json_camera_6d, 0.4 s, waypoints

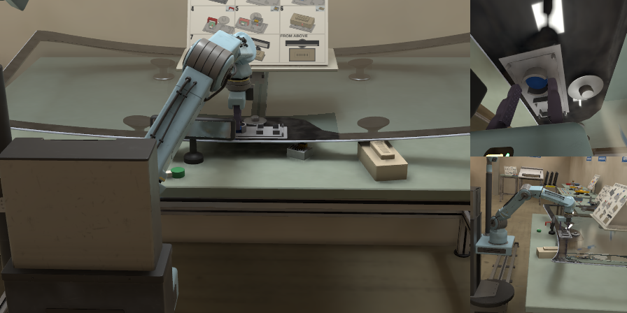R 8 -103 2104, 1 92 39, 7 -39 92, 45. Base. Camera 1632, -1 -93 -38
{"arm": {"position": [0.008, -0.103, 2.104], "rotation": [-0.998, -0.017, 0.064, 0.065, -0.385, 0.921], "gripper": 0.045}, "base": [0.000, 0.000, 0.000]}

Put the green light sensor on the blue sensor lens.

{"arm": {"position": [-0.004, -0.162, 2.061], "rotation": [-0.985, -0.091, 0.145, 0.169, -0.383, 0.908], "gripper": 0.061}, "base": [0.000, 0.000, 0.000]}
